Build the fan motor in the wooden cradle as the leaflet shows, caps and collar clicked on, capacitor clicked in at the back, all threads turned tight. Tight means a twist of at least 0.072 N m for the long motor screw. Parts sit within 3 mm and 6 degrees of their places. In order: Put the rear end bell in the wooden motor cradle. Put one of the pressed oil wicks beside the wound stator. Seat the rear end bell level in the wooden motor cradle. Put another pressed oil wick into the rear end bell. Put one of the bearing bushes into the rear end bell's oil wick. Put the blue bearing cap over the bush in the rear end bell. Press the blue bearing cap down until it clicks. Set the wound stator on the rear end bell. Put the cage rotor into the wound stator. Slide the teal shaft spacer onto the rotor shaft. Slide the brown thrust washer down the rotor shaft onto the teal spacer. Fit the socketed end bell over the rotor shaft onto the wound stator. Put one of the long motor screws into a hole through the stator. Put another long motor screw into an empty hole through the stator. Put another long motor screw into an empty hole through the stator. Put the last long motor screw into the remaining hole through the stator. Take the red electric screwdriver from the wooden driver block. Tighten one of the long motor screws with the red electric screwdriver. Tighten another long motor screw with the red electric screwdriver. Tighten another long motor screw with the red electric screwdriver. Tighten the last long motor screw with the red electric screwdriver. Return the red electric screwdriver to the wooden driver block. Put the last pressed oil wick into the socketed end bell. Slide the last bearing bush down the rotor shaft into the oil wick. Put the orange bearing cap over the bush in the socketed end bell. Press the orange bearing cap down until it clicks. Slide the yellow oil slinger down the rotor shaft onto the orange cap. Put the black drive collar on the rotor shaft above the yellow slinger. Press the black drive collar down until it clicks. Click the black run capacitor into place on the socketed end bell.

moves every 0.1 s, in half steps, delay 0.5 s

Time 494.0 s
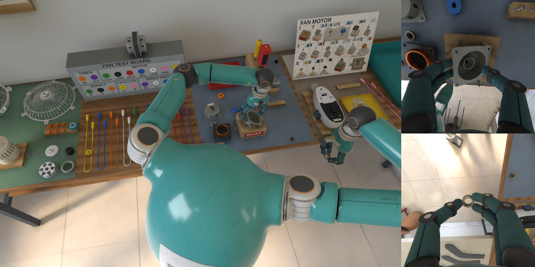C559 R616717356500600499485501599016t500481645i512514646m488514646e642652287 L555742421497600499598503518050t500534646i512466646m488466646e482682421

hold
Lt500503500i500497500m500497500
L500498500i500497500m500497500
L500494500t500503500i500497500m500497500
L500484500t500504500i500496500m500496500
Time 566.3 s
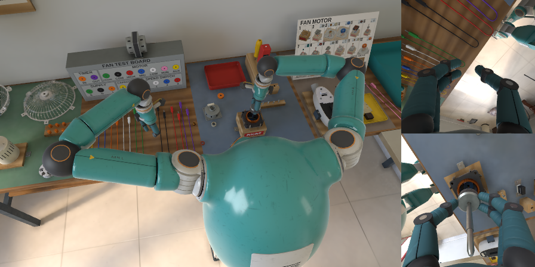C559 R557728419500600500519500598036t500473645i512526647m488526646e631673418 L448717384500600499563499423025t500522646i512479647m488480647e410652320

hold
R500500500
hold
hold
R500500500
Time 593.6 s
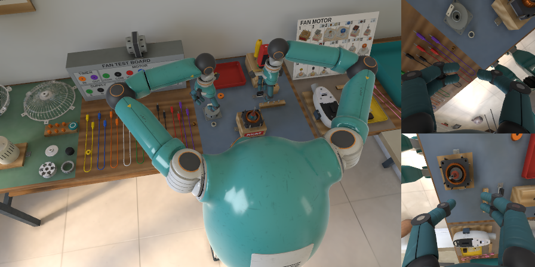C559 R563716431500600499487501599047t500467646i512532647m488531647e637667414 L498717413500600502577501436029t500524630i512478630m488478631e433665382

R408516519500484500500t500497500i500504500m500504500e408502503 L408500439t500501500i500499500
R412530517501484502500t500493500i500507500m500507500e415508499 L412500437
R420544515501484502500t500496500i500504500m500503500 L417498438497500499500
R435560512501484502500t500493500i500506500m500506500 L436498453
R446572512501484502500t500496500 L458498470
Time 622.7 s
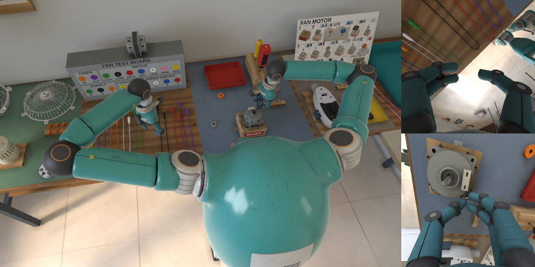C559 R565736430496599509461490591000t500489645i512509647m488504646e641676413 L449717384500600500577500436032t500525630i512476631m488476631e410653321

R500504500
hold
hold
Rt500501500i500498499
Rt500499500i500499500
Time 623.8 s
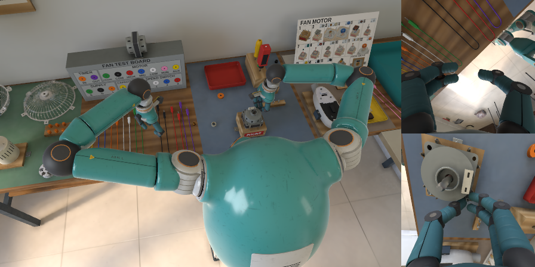C559 R565740430495599510461489591001t500489646i512509647m488504646e641678413 L449717384500600500577500436032t500525630i512476631m488476631e410652321

Rm500503501
Rt500502500
Rm500501500
hold
hold
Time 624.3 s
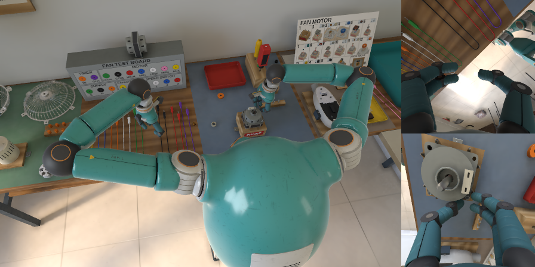C559 R565740430495599510461489591013t500483645i512514647m488511646e641678413 L449717384500600500577500436032t500525630i512476631m488476631e410653321

R500484500
R505472504m500501500
R523474521499498498500
R544492544496498498500t500499500i500501500m500501500
R561518561493496497500
R571542569492494495500m500501500
R572554571492494495500t500499500m500501500
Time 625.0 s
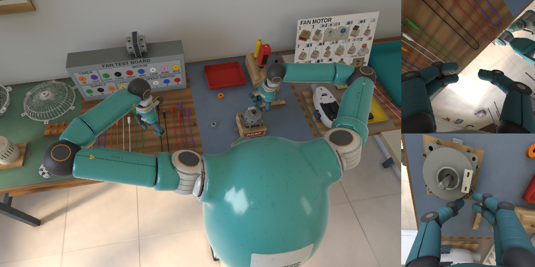C559 R565738430495599510461489591013t500484645i512515647m488514647e641678413 L449717384500600500577500436032t500525630i512476631m488476631e410653321

R568550568492494495500e512512493
R554540553495496496500
R537526536498498497500
R519514516
hold
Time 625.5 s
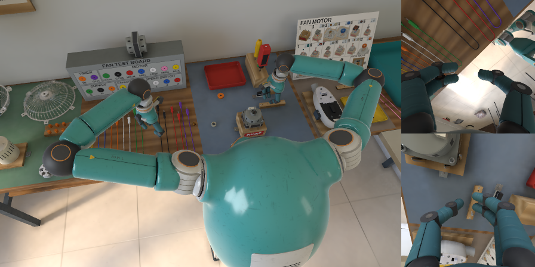C559 R577740441497600505458494590015t500483645i512516647m488515647e647677410 L449717384500600500577500436032t500525630i512476631m488476631e410652321

hold
hold
hold
R500510500505500504500
R500520500510498505500
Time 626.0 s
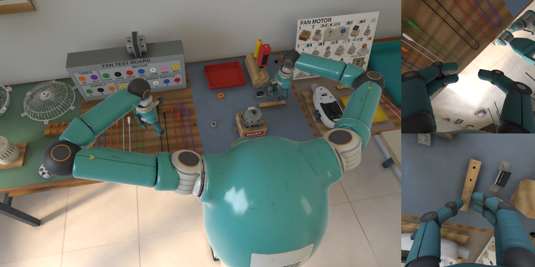C559 R590749453500600500455500589016t500483645i512516647m488516647e649680409 L449717384500600500577500436032t500525630i512476631m488476631e410653321

R500530500510498505500
R499534498508500505500t500501500i500499500m500499500
R500530500
R500520500503500501500
R500510500
hold
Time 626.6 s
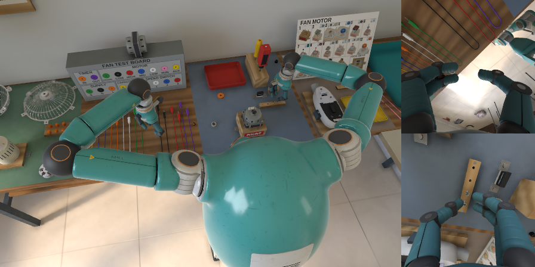C559 R590751453498600504455496589016t500483645i512516647m488516647e650681408 L449717384500600500577500436032t500525630i512476631m488476631e410653321

hold
Rt500504500i500495500m500496500
Rt500505500i500494500m500495500
Rt500505500i500494499m500495500
Rt500505500i500494499m500495500
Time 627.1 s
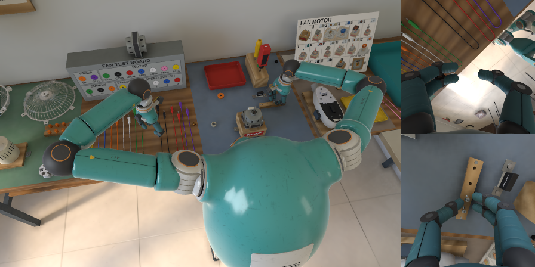C559 R590758453496600508454491589014t500484645i512515647m488515647e652684407 L449717384500600500577500436032t500525630i512476631m488476631e410653321

Rt500505500i500494500m500495500
Rt500499500i500499500m500494500
Rt500502499i500498499m500499499
Ri500497498m500500499
Rt500505498i500496498m500500499
Rt500504499
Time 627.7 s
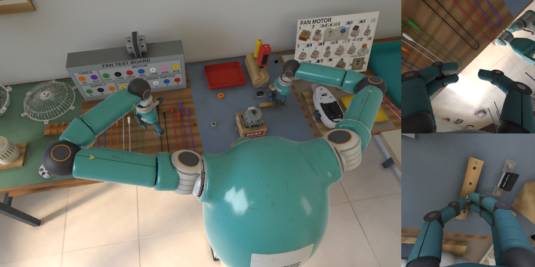C559 R590758453496600508454491589004t500489646i512509647m488510647e652684406 L449717384500600500577500436032t500525630i512476631m488476631e410653321

hold
hold
R500494500
R500490500
R498482501
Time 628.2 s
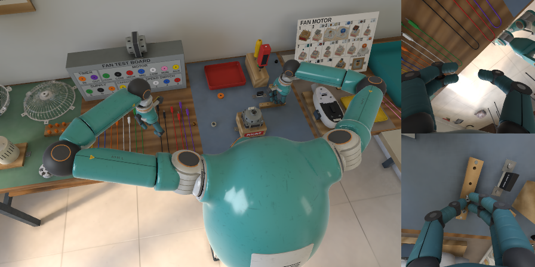C559 R590758453496600508454491589001t500489646i512509647m488506646e652684406 L449717384500600500577500436032t500525630i512476631m488476631e410653321

R498472501
R497454499500496500500
R493438497500488500500
R482420490500468500500
R470410481500450500500e491458505
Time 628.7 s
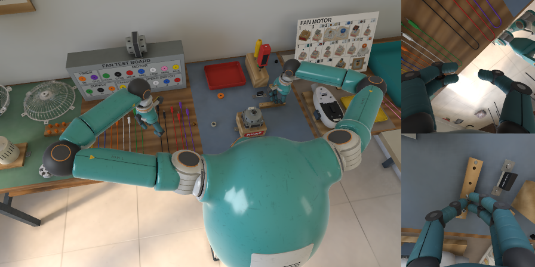C559 R590757453496600508454491589000t500490646i512509647m488506646e652684406 L449717384500600500577500436032t500525630i512476631m488476631e410653321

R454410472500442500500e483458511
R441420466499440498500e473466517
R433430459499440498500
R427434458500440500500
R425442455498440501500
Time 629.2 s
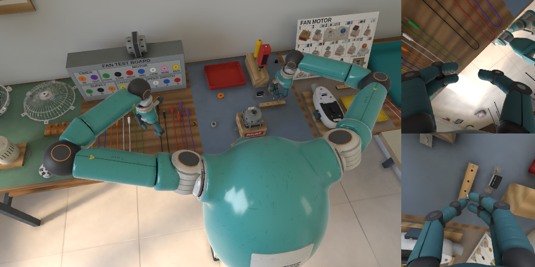C559 R589745453495600508449491585000t500490646i512509647m488506646e652678406 L449717384500600500577500436032t500525630i512476631m488476631e410653321

R421448452498440501500
R417464450500440500500
R415486449500440500500
R427528458500440500500
R448566469500444500500e456534516
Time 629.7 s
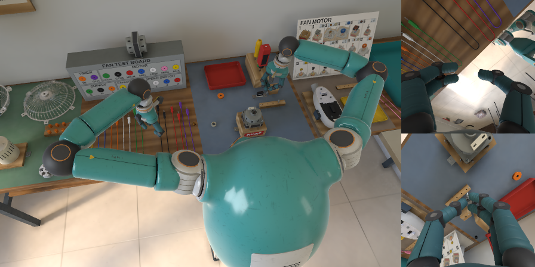C559 R572722443492600504410491542000t500490646i512509647m488506646e645669411 L449717384500600500577500436032t500525630i512476631m488476631e410653321

R470590481500454500500e475544509
R485588491500464500500e489546505
R495566496500480500500e497536502
R500534500
R500510500
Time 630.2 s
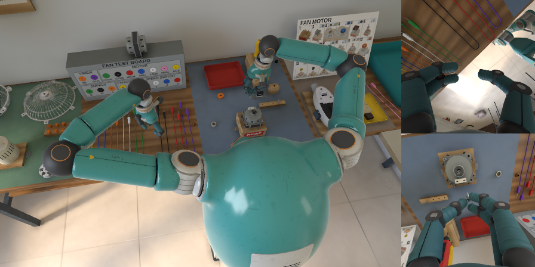C559 R551716431491600499401491487000t500490646i512509647m488506646e628669418 L449717384500600500577500436032t500525630i512476631m488476631e410652321

hold
hold
hold
R501502502498500501500
hold
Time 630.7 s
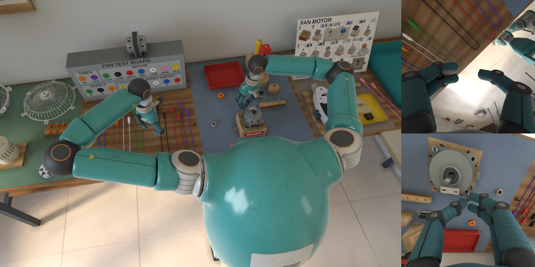C559 R546734428493600497408492461000t500490646i512509647m488506646e624678420 L449717384500600500577500436032t500525630i512476631m488476631e410652321

R500504500
R500506500499500498500
R500510500
R499510503
R499514503
R500518500
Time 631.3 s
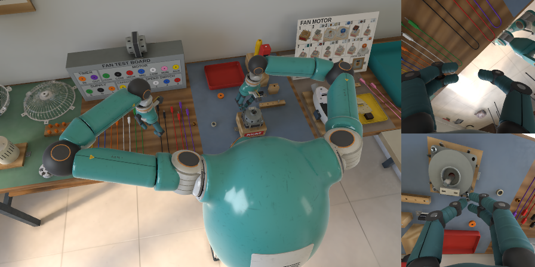C559 R547735428492600496408491461000t500490646i512509647m488506646e625679420 L449717384500600500577500436032t500525630i512476631m488476631e410652321

R500516500
R500510500
hold
hold
hold
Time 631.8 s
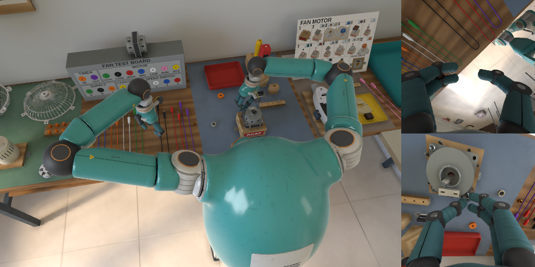C559 R546737428493600495408492461000t500490646i512509647m488506646e624680420 L449717384500600500577500436032t500525630i512476631m488476631e410652321

R499500498
R501500497
hold
hold
hold
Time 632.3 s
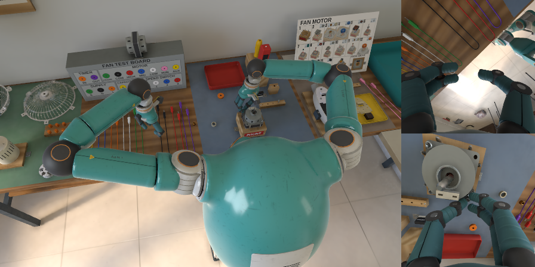C559 R546740428493600495408492461000t500490646i512509647m488506646e624681420 L449717384500600500577500436032t500525630i512476631m488476631e410652321

Rt500501500i500498499
Rt500499500i500499500
Rt500498500i500501500m500502500
Rt500497500i500503500m500503500
R500500500t500496500i500504500m500505500
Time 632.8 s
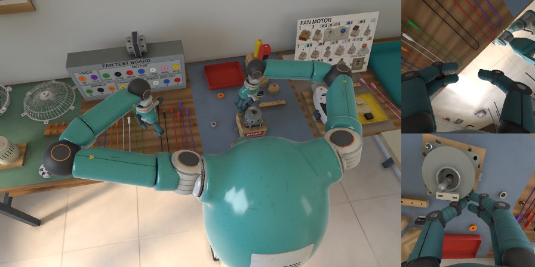C559 R546740428493600495408492461000t500490646i512509647m488506646e624681420 L449717384500600500577500436032t500525630i512476631m488476631e410652321

Rt500494500i500505499m500506500
Ri500503500
Rt500498500m500504501
hold
Rt500501500
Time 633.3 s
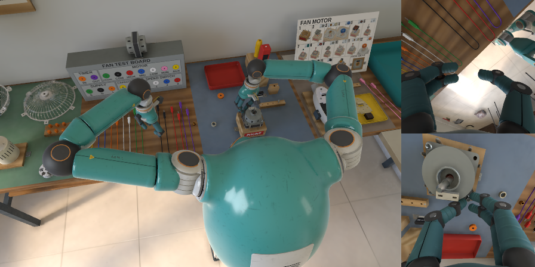C559 R546740428493600495408492461004t500489646i512512647m488508646e624681420 L449717384500600500577500436032t500525630i512476631m488476631e410652321

Ri500499499
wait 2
R500486500
R503468501
R511442507500494500500
R527428516499488498500t500499500i500501500m500501500
R553442533501478497500
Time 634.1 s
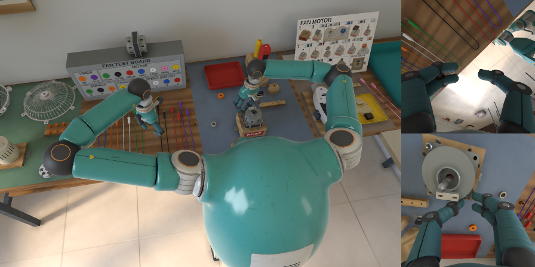C559 R546740428493600495408492461013t500484646i512515647m488514647e624681420 L449717384500600500577500436032t500525630i512476631m488476631e410652321

R580472545503470498500m500501500
R594494553503466498500
R596506556502466496500i500501500m500501500e560492475
R594516557504466495500e554494473
R590522555505466497500
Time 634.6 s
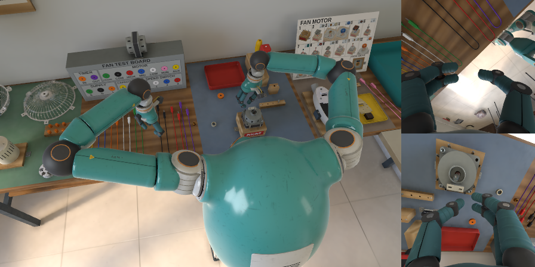C559 R549729430493600495410492457012t500484646i512514646m488514647e626676419 L449717384500600500577500436032t500525630i512476631m488476631e410652321

R588536551503464498500
R581552547503464498500t500499500i500501500m500501500
R564570538505466497500
R545582526506470499500
R525572513504478500500
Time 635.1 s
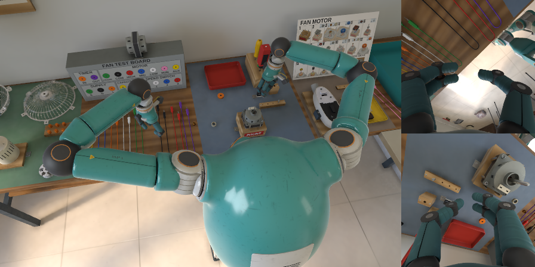C559 R573727443497600496426495432015t500484646i512515646m488515647e641673413 L449717384500600500577500436032t500525630i512476631m488476631e410652321

R510550505502488499500
R501524502
hold
R500500500
hold
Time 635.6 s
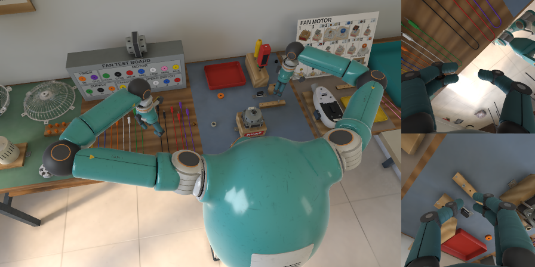C559 R592742454500600499451499413016t500483646i512516646m488516647e650679408 L449717384500600500577500436032t500525630i512476631m488476631e410652321

R500502500
R500510500495500503500
R502520499491500505500i500499500m500499500
R503530501491500505500
R503534501491500505500t500501500i500499500e495512503
R502530499
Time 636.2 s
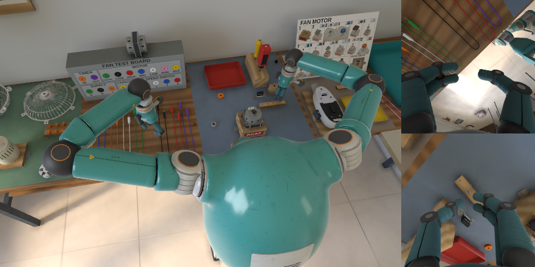C559 R594749455500600499455500411016t500483646i512516646m488516647e650682408 L449717384500600500577500436032t500525630i512476631m488476631e410652321

R500518500
R498508501
hold
hold
Rt500504500i500496500m500496500
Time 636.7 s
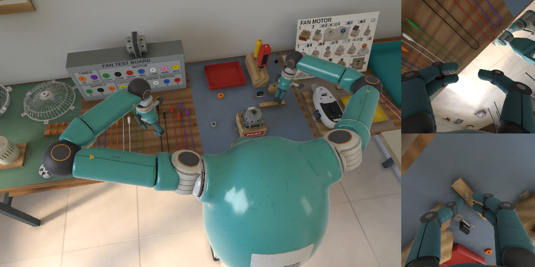C559 R594756454496600492456491411015t500483646i512516646m488516647e649685408 L449717384500600500577500436032t500525630i512476631m488476631e410652321

Rt500505500m500495500
Rt500505500i500495500m500495500
Rt500505500i500495500m500495500
Rt500505500i500495500m500495500
Rt500503500i500498500m500494500
Rt500502499m500499499
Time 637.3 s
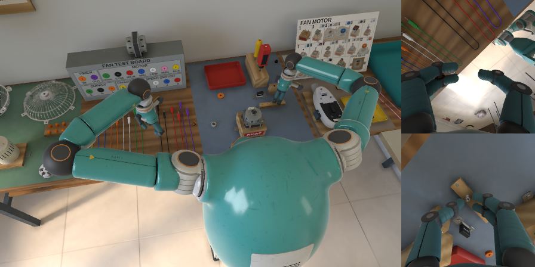C559 R594758455496600492456492411011t500485646i512514646m488514647e649686408 L449717384500600500577500436032t500525630i512476631m488476631e410652321

Rt500502498i500497498m500500499
hold
Rt500502499i500497499
hold
hold
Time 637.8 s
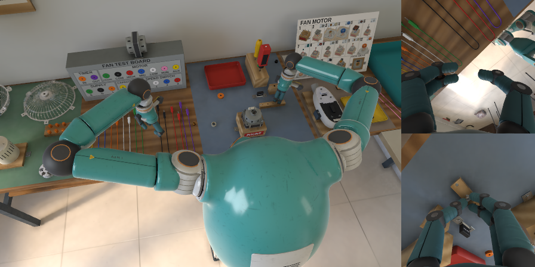C559 R594758455496600493456492411001t500490646i512510647m488507647e649686408 L449717384500600500577500436032t500525630i512476631m488476631e410652321

R502494499
R502488499
R500480500
R498470497
R490452487500496500500
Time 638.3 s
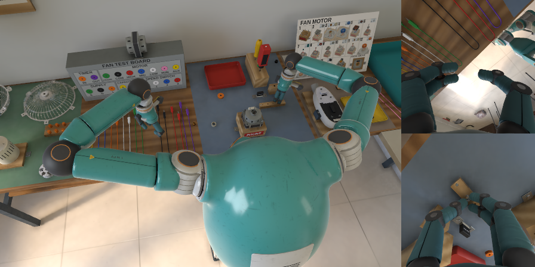C559 R594758455496600493456492411001t500491645i512510647m488507646e649686408 L449717384500600500577500436032t500525630i512476631m488476631e410652321

R477436474500492500500
R459426460500482500500
R446422447500474500500
R441422443499472498500
R439422439497470499500e474464516
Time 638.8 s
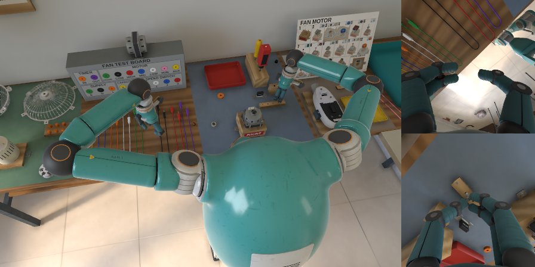C559 R594752454496600493456492411001t500491645i512510647m488507646e650684408 L449717384500600500577500436032t500525630i512476631m488476631e410652321

R440424441498470501500
R442424440498470501500
R442424440499470498500
R440424441499470498500
R436430438498472501500
